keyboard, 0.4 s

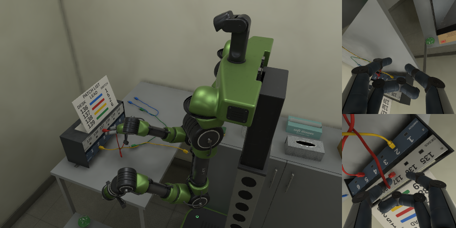R -333 923 1070, -81 47 35, -57 -50 -65, 7, tips 0 -23 146, 12 23 146, -12 -22 97. L -258 979 730, -13 79 60, -83 24 -50, 5, tips 0 21 146, 12 -23 146, -12 22 97. Base. Camera 1998, 0 60 80, 100 0 0

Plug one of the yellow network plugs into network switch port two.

R> d41 r5 w93 i1 e2 l2 x2 L> d1 x1
